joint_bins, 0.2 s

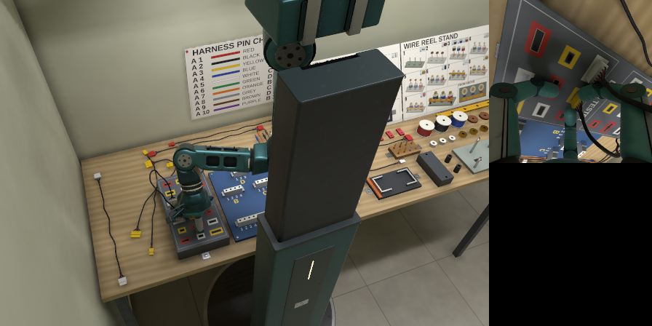R joints -68 -9 102 31 -102 75, 134 229 826, 14 0 -99, 99 -5 14, 30, tips 0 -27 137, 18 10 133, -19 11 134. Torso joints 794. Base. Camera -611 385 1924, 61 -26 -75, -37 -93 2

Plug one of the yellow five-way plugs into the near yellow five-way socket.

128 128 128 128 128 128 46 128 129 128 132 131 131 125 130 130 128 128 128 128
